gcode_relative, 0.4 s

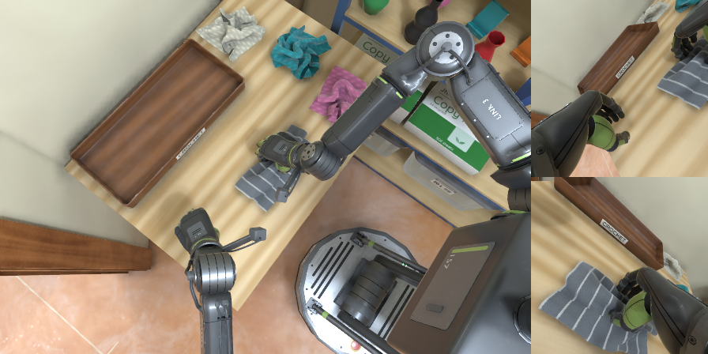R 511 -60 30, -1 0 -100, 100 -5 -1, 39, tips 16 23 124, 21 77 125, 4 77 125, -13 75 122, -28 76 109. L 530 175 91, -1 0 -100, -93 37 1, 26, tips 15 -26 125, 21 -67 125, 4 -68 125, -12 -68 122, -28 -69 110. Base. Camera 375 176 933, 14 -21 -97, -81 -59 1

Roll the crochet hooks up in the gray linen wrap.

T1 G91 G1 X0.3 Y0.1 Z14.4 A0.0 B0.0 C0.0 S26.6
T1 M100 (thumb) -0.4 0.7 0.6
T1 M100 (index) 0.1 -1.7 0.4
T1 M100 (middle) 0.0 -2.8 0.0
T1 M100 (ring) -0.1 -1.3 -0.1
T1 M100 (little) -0.1 -2.6 0.0
T2 G91 G1 X0.0 Y0.0 Z0.0 A0.0 B0.0 C0.0 S25.8
